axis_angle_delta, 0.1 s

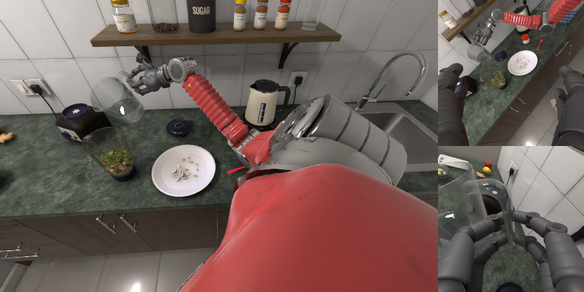R 659 -454 315, 92 16 -35, 30 -88 38, 1, tips 18 -8 146, 18 9 145, -18 9 145, -18 -9 146. L 393 84 520, 5 -88 -48, -90 16 -40, 126, tips 18 74 147, 18 -74 147, -18 -74 147, -18 74 147. Camera 55 -68 655, 35 -58 -73, -86 -52 0

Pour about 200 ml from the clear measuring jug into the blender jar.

right position: 0.1 0.6 0.1; rotation: -0.91 -0.04 0.41 1.2; gripper: 0.0; thumb: 0.1 3.6 -2.6; index: 0.0 -4.3 -3.4; middle: 0.0 -4.5 -3.5; ring: 0.0 4.4 -3.5
left position: -0.1 0.0 0.1; rotation: -0.22 -0.94 -0.27 0.1
